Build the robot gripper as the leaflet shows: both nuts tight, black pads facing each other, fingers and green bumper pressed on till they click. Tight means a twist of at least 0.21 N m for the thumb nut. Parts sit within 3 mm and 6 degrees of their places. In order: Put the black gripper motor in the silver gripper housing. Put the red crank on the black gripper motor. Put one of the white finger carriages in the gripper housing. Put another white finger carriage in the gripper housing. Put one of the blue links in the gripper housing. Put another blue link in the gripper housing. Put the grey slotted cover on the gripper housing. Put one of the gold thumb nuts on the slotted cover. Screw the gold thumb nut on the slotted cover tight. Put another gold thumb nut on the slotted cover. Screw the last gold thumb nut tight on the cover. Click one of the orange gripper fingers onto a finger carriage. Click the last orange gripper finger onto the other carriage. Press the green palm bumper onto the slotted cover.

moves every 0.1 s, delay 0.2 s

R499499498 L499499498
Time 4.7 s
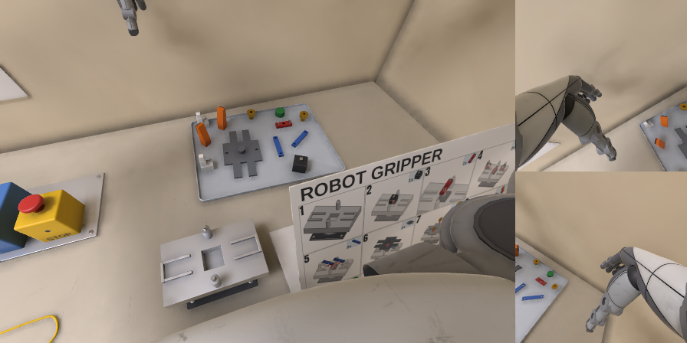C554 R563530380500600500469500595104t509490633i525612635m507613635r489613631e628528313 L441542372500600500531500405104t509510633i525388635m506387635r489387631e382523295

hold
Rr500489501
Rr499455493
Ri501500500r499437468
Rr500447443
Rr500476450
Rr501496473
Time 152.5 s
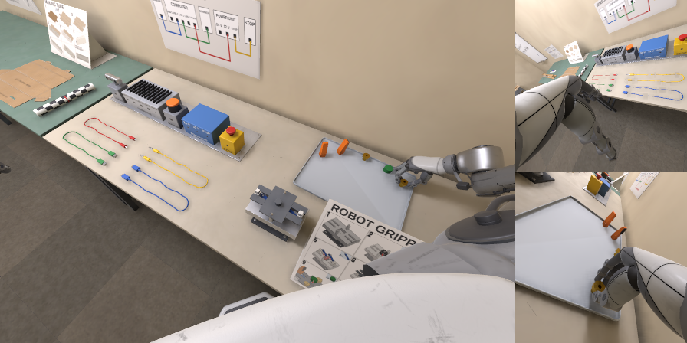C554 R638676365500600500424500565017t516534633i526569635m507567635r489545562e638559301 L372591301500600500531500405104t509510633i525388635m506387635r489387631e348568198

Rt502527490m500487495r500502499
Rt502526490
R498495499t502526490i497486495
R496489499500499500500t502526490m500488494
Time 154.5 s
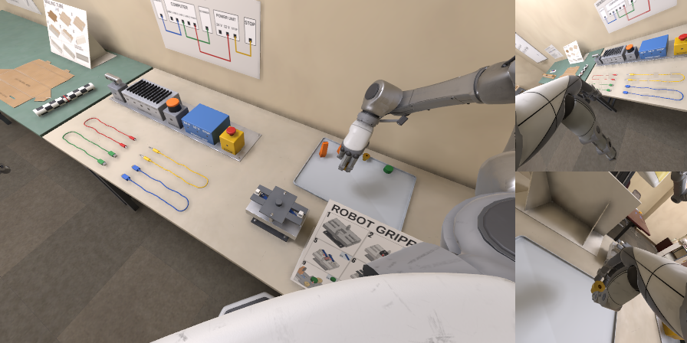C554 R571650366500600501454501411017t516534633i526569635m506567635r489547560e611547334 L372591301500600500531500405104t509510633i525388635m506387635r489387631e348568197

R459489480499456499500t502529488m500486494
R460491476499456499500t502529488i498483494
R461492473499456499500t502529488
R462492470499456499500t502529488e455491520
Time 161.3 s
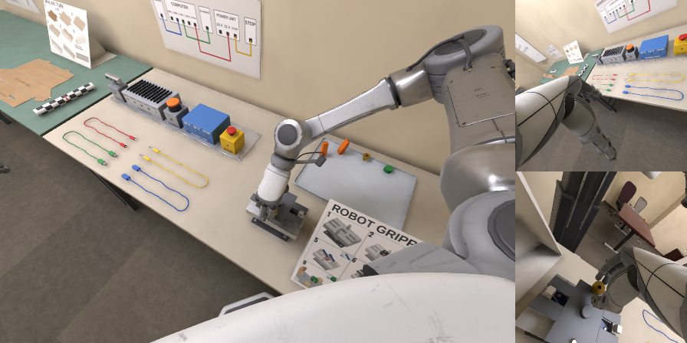C554 R510648322500600500449500414031t515527634i526574635m506575635r489544570e592554346 L372591301500600500531500405104t509510633i525388635m506387635r489387631e348568197

R488499497500499500500
R497499489500497500500
R511499485500496500500
R522499485500496500500
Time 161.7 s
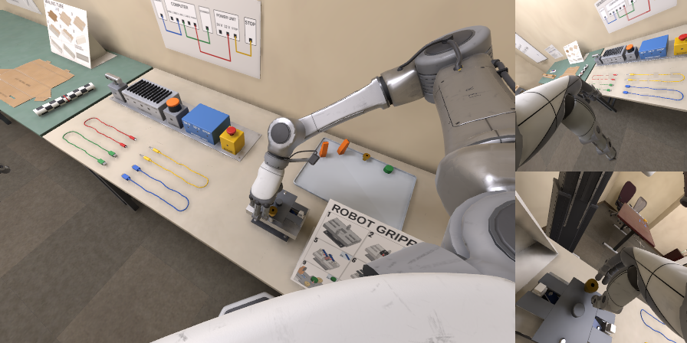C554 R506648322500600500450500413031t515527634i526574635m506575635r489544571e588554348 L372591301500600500531500405104t509510633i525388635m506387635r489387631e348568197

R527500492500497500500
R524499500500497500500t501507500
R511499511500496500500
R498500518500496500500t500501500
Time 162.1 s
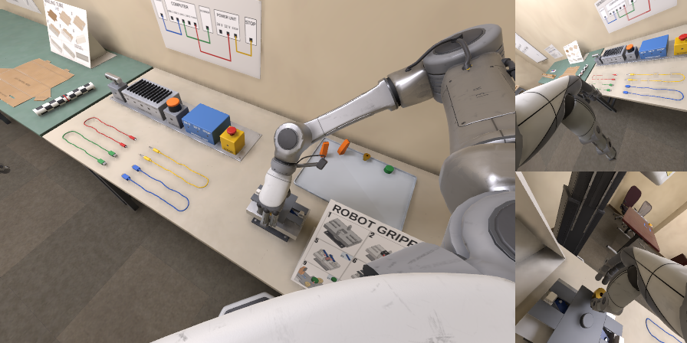C554 R513648319500600501455501411033t514525634i526574635m506575635r489544571e594553345 L372591301500600500531500405104t509510633i525388635m506387635r489387631e348568197

R485501518500496500500
R477500514500496500500m500497499
R476500505500497500500m500492498
R479500497501497500500m500494499
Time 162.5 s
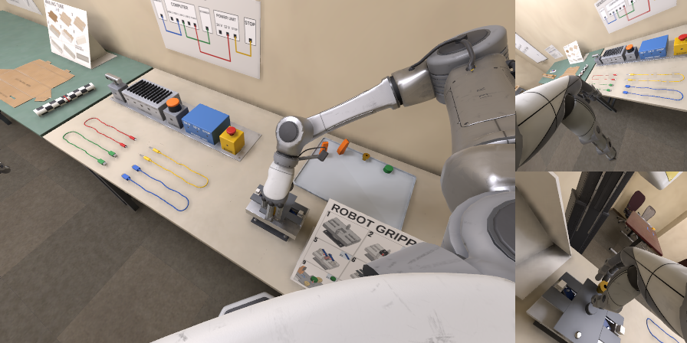C554 R511648325500600500461500408035t515527634i526576636m507580636r489544571e588555348 L372591301500600500531500405104t509510633i525388635m506387635r489387631e348568198

R491500487501496500500i498494499m500499500
R504499481501496500500i500498500e495496502
R518499482500497500500i500500501
R526499488500497500500i500501500
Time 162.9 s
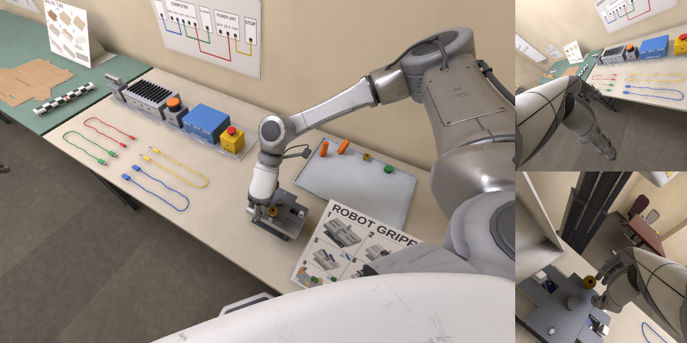C554 R505649322501600500466500406030t515527634i525574635m507573635r489544571e583555349 L372591301500600500531500405104t509510633i525388635m506387635r489387631e349568197

R528500496499496500500
R522499505499496500500t501507499
R509499513500496500500
R495500517500496500500t500501500
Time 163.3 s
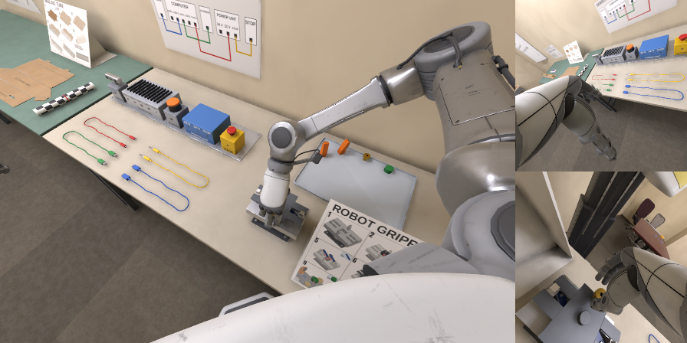C554 R514648319500600500471500404032t514526634i525574635m507574635r489544571e590553347 L372590301500600500531500405104t509510633i525388635m506387635r489387631e348567197

R482500514500496500500
R474500510501497500500
R475500501501497500500m499493499
R480500493501497500500i499495499m499494499
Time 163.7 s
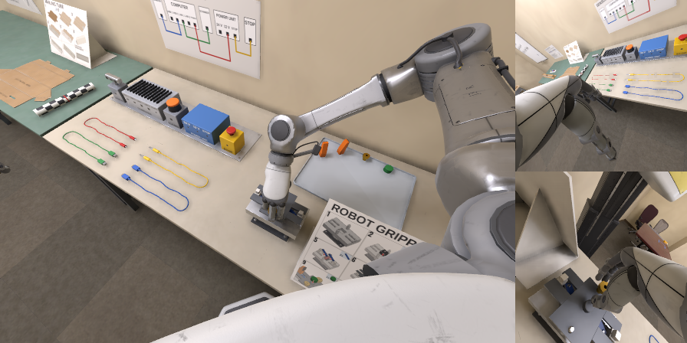C554 R511648325500600499477500403035t515527634i526577636m508580636r489544571e583555350 L372590301500600500531500405104t509510633i525388635m506387635r489387631e348567198

R493500486500496500500i499493499m500499500
R507499482500496500500i500498500
R521499485500496501500
R528499492500496501500i500501500m500501500
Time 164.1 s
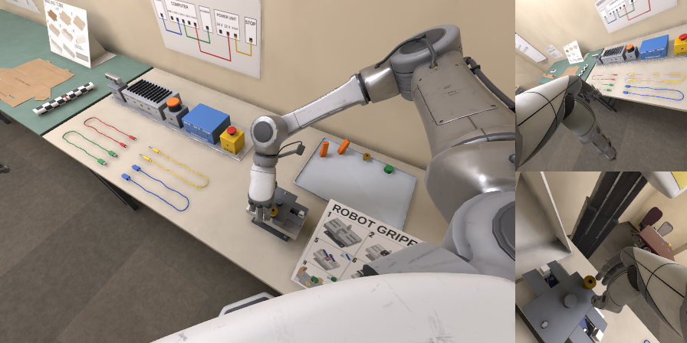C554 R505648321501600500482500402030t515527634i525573635m507573635r489544571e579555351 L372591301500600500531500405104t509510633i525388635m506387635r489387631e349567197

R528500501500496500500
R521500508500497499500t501507499
R506500514500497499500
R493500516500496500500t500501500
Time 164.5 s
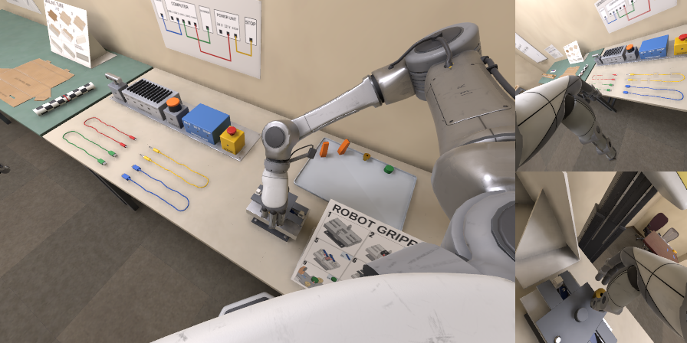C554 R514648320500600501488500401032t514526634i525574635m507574635r489544571e586553348 L372590301500600500531500405104t509510633i525388635m506387635r489387631e348567197

R480500511500496500500
R473500505500496500500t500499500e468502510
R475500497501496500500m499492498e472502508
R482499490501497500500e479502505
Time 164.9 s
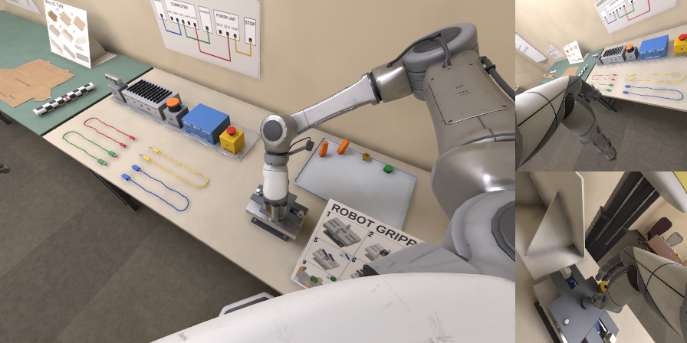C554 R510648325500600500493500400034t515528634i526576635m507580636r489544571e578555351 L372590301500600500531500405104t509510633i525388635m506387635r489387631e348568198

R496499484501497500500i499494499m500499500
R510500483500496500500i500498500
R522499489500496501500
R529499497500496501500i500501500m500501500
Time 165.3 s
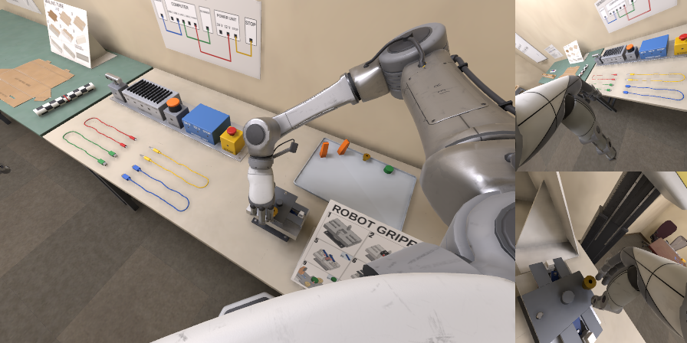C554 R506649320501600500499500400031t515527634i525574635m507573635r489544571e574555352 L372591301500600500531500405104t509510633i525388635m506387635r489387631e349568197

R527500505500496500500
R519500511499497499500t501508499
R504499515499497499500
R490500514500496500500t500501500
